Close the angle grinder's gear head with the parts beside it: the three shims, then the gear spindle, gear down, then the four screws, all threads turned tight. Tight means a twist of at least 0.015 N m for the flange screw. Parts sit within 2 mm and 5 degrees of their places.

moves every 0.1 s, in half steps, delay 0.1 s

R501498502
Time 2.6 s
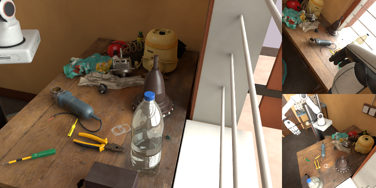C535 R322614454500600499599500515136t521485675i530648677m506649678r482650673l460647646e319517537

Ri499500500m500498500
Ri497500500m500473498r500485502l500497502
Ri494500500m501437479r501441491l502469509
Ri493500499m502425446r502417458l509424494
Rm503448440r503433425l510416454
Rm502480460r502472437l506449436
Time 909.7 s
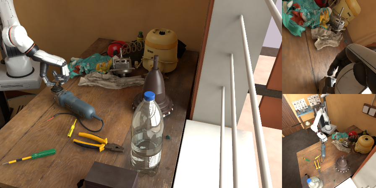C535 R407672512513596474590500544000t524553655i526581657m509562605r486557594l469555584e323588598

R500498502500526500500t500505500i501494500
R501498502498546500500t500500499i500499499
R502500500498556500500t501503497i501497497m500500498r500500498l501500498
R502500500498556500500t501505496i501495496m500500495r500500496l501501496
R500498502498554501500r500500496
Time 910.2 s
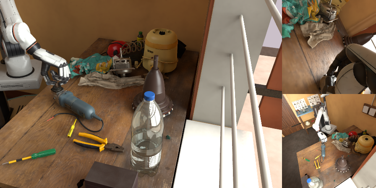C535 R407672512503596472599500510000t524556654i526578657m509562604r486557592l470556583e319585607

R500498502498550501500m500500495r500500496l501501496
R501498502496536499500m500500496r500500496l501501497
R501498502496516499500m500500496r500501496l501501497
Rm500500496r500501496l500501497
Rm500500496r500501496l500501497
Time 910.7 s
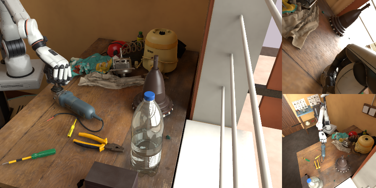C535 R406672512493596472598500478000t524556654i526577656m509562596r486558586l470557577e317584612

Rm500500496r500501496l500501497
Rm500501496r499501496l500501497
Rt500503499i500497499m500500499r500500499l500500499
R500498502500498500500t500501500i500499500m500500503r500499502l500499502
R498498501500486500500t500499500i500501500m500500503
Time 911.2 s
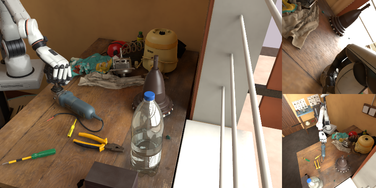C535 R406672512494596472598500479000t524556655i526577657m509562591r486558581l469559573e317584612

R498500501500468500500t500498500i500502500m500500502r500500502
R498500501500456498500
R498500501502448499500m500500503r500499503l500500502
R498498500502442500500i500501500m500501506r500498504
R498500500502440500500m500501506r500498504l500499502
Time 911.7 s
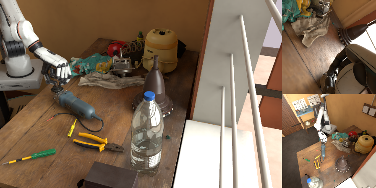C535 R407672512504595470599500516000t524554655i526580657m509562595r486557586l469558577e320586605

R498500500504448499500m500501505r500500503l501497505
R498500500504470499500r500500503
R500500500502490500500m499500503r500500503l501498504
R500500502m499500503r500500503l501500503
hold
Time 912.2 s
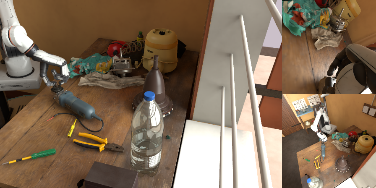C535 R407672512513596474589500545000t524554655i526580657m509563602r486556591l470554583e323588598

Rm500499502r499501502
Rm500499502
Rt500505500i500495500
R500498502500502500500
R500498502500518500500i500495500
R501498502500540500500t500500499i500498499
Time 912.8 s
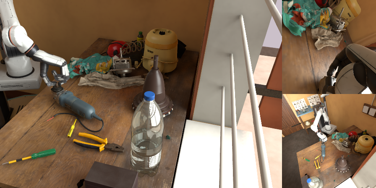C535 R407672512512596474590500543000t524556655i526578658m509561605r486557593l470555584e322587599

R502500500500554500500t501503497i501496497m500501497r500501497l500501498
R502500500498560500500t501505496i501495496m500500495r500500496l501500496
R501498502498556501500r500500496l501501496
R500498502498550501500m500500495r500500496l501501496
R500498500496544499500t502506497m500500496r500501496l501501496
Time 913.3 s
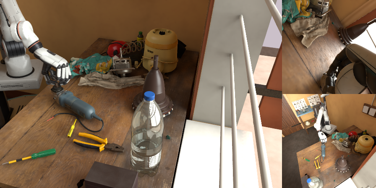C535 R406672512497596472600501494000t523556654i526577656m509561600r486557589l470556580e318585610

R500496502496526499500m500500496r500501496
R500496502m500500496r500501496l500501497
Rm500500496r500501496l500501497
R500498502498500500500t502505498i501496498m500500496r500501496l500501497
Rt501503498i500498499m500501497r500502497
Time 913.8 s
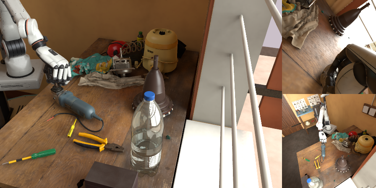C535 R406672512493596472597500478000t524556654i526577656m509562593r486558583l470558575e317584612

Rt501503499m500501499r499502499
Rt501502499i500499499m500501501r499501501l500500501
R500498502500498500500t500501500i500499500m500500501r500499501
R500498502500494500500t500499500i500501500m500499500l501500500
R498500501500478500500t500498500i500501500m500499500l501500499
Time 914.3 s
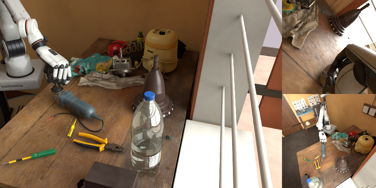C535 R406672512494596472598500479000t524556655i526578657m509563592r486559582l469558575e317584612

R498500501500462500500i500502500r500500499
R498500500502452500500m500500503r500499503l500499502
R498500501502444499500t500499500r500499506l501497504
R498500500502440499500m500500509r500499505l501498507
R498500500502440500500
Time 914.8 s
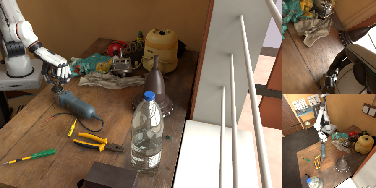C535 R407672512506595471598500520000t524554655i526580657m509562595r486557586l470556577e320586604

R498500500502454500500m500500507r500500503l500500505
R500500500504478499500
Rm500500503r500500503l500500503
Rr500500503
Rr500500503
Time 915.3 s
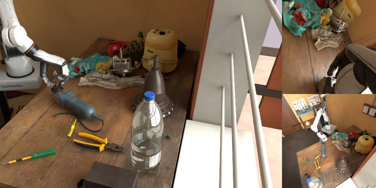C535 R407672512514596474589500546000t524553655i526580657m509561604r486557591l470555584e323588597

Rt500505500i500495500m500501501r500500503
R500498502500502502500
R500498502500516502500t500501500i500495500
R501498502498540500500t500501498i500499498r500500499
R500500502498554500500t501504497i501497497m499500497r499501496l501500497
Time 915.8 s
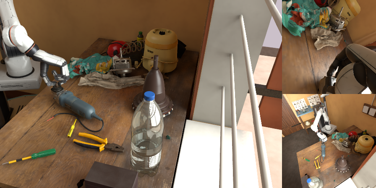C535 R407672512510596474593500537000t524555655i526577658m509562605r486557594l470556585e321587601

R500498502498560500500t501506497i501496497m500499495r500500496l501501496
R500498500498558500500m500500495r500500496
R500498502498552500500m500500495r500500496l501501496
R500498502496546501500i501494497m500500496r500500496
R501498502496528499500m500500496r500501496l500501497
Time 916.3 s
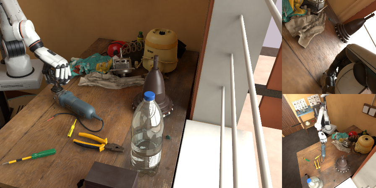C535 R406672512495596473599500485000t524556654i526577657m509562598r486557588l470557579e317584611

R501498502498510500500m500500496r500501496l500501497
Rt501506497m500500496r499501496l500501497
R500498500t501505498i501495498m500500496r499501496l500501497
Rt501503499i500497499m500501497l500501497
Ri500498499m500501499r500502499l501500500
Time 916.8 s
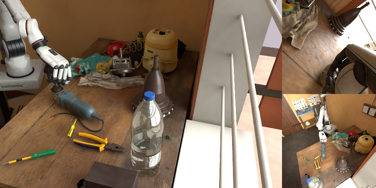C535 R406672512493596472597500477000t524555655i527577657m509562592r486558581l469559574e317584612

Rm500501502r500501502
Rt500502499m500500502l501499502
R500498502498498500500t500501500i500499500m500499500r500499500l499500500
R498498501500494500500t500499500i500501500m500500498r500499498l499501499
R498500501500480500500t500498500
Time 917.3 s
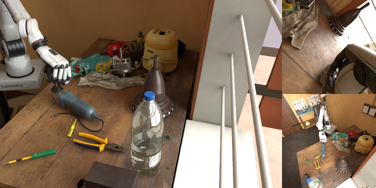C535 R406672512493596471598500478000t524555655i526577657m509562592r486559582l469558575e317584612

R498500501500462500500t500497500i500502500
R498500501502452500500t500499500i500502500m500500503r500500502l501499501
R498500500502446499500r500499503l501498504
R498500500502442499500m500498510r500499508
R498500500502440499500m499500507r500499506l501497505
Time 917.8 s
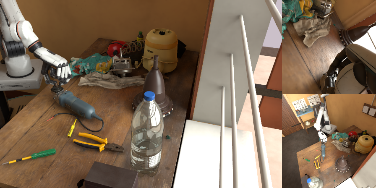C535 R407672512505595470598500519000t524553655i526580657m509563594r486558584l469557576e320586604

R498500500502450500500m499501506l501498505
R498500500504474501500m500500503r500500503l501498504
Rm500500503r500500503l501500503
R500500502502500500500m500500503r500500503
Rm500500503r500500503l500501502
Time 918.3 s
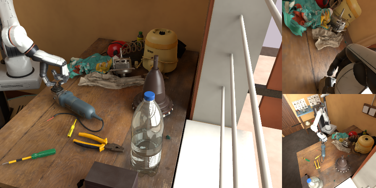C535 R407672512514596474589500546000t524553655i526580657m509562603r486557591l470555583e323588597

R500498502
hold
Rt500505500i500495500
R500498502500502500500
R500498502500512500500t500505500i501495500
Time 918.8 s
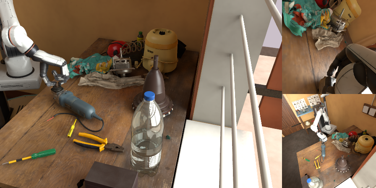C535 R407672512513596474589500545000t524556655i526578658m509562605r486557594l470556584e323588597

R501500502500534500500t500501498i500498498
R502500500500552502500t501503497i501496497m500500497r500501497l500500498
R500500500498562501500t501506496i501494496m500499495r500500496l501500496
R500498502496562499500m500500495r500500496l501501496
R500498502496554499500m500500495r500500496l501501496
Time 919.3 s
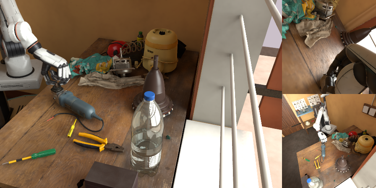C535 R406672512500596472600501500000t524555655i526577657m509561600r486557590l470556581e318585608

R500498500498546500500m500500495r500500496l501501496
R500498500498534500500m500500496r500501496
Rm500500496r499501496l500501497
R500498502m500500496r499501496l500501497
Rt501506497i500495497m500500496r499501496l500501497
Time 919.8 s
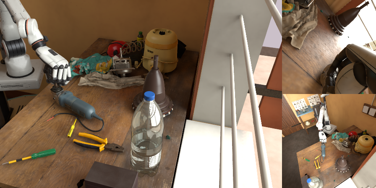C535 R406672512493596473597500476000t524555655i526577657m509562593r486558583l470558575e317584612

R500498502498500500500t501503499i500498499m500501497l500501498
Rm500502500r500502500
Rt500501499i500499499m500500501r500501501l500500501
R500498502500496500500t500500499i500500499m500499501r500499501
R500500502500484500500t500499500i500501500
